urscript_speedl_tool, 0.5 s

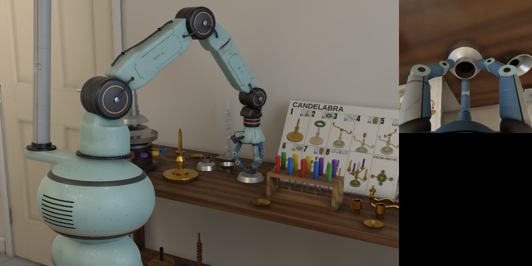R 182 580 1884, -1 100 0, -24 0 97, 47, tips 0 -32 146, 27 16 146, -27 16 146. Base. Camera 626, 0 24 97, 100 0 0

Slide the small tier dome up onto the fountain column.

speedl(in_tool([0.001, 0.000, 0.003, 0.00, 0.00, 0.00]), a=5)
rq_move(208)
set_thumb([0.000, 0.028, -0.011])
set_index([-0.034, -0.018, -0.014])
set_middle([0.034, -0.020, -0.014])
set_base([0.000, 0.000, 0.000])
